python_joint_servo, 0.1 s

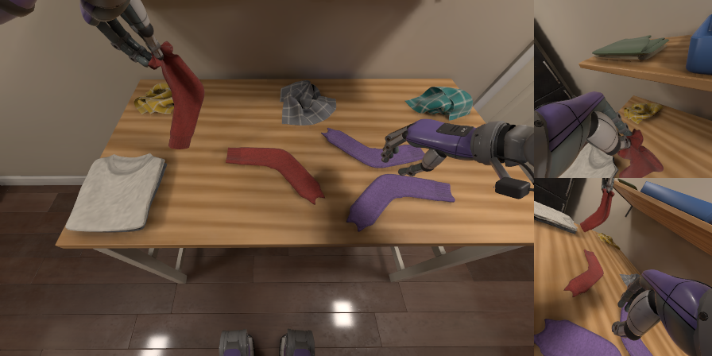R joints 116 90 -110 123 87 -27 -11, 431 -275 933, 14 11 -98, 76 63 17, 26, tips 15 26 124, 21 67 125, 4 68 125, -12 68 122. L joints 126 49 -88 113 59 -99 122, 557 202 1103, 28 -19 -94, -56 -83 0, 0, tips 13 -37 124, 22 -49 125, 2 -48 125, -12 -47 122. Torso joints 437. Base. Head 0 57. Camera 154 0 1307, 54 0 -84, 0 -100 0
right.servo_j([2.016, 1.567, -1.911, 2.139, 1.526, -0.474, -0.191])
right.gripper.move(0.026)
right.move_thumb(0.015, 0.026, 0.124)
right.move_index(0.021, 0.067, 0.125)
right.move_middle(0.004, 0.068, 0.125)
right.move_ring(-0.012, 0.068, 0.122)
left.servo_j([2.203, 0.853, -1.543, 1.978, 1.030, -1.726, 2.126])
left.gripper.move(0.000)
left.move_thumb(0.013, -0.037, 0.124)
left.move_index(0.022, -0.049, 0.125)
left.move_middle(0.002, -0.048, 0.125)
left.move_ring(-0.012, -0.047, 0.122)
torso.move(0.437)
base.move(0.000, 0.000, 0.000)
head.move(-0.001, 0.999)

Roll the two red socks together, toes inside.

right.servo_j([2.014, 1.566, -1.913, 2.138, 1.528, -0.471, -0.193])
right.move_thumb(0.015, 0.026, 0.125)
left.servo_j([2.191, 0.783, -1.554, 1.931, 1.018, -1.726, 2.154])
left.move_thumb(0.020, -0.073, 0.106)
left.move_index(0.018, -0.027, 0.114)
left.move_middle(0.006, -0.037, 0.119)
left.move_ring(-0.012, -0.048, 0.122)
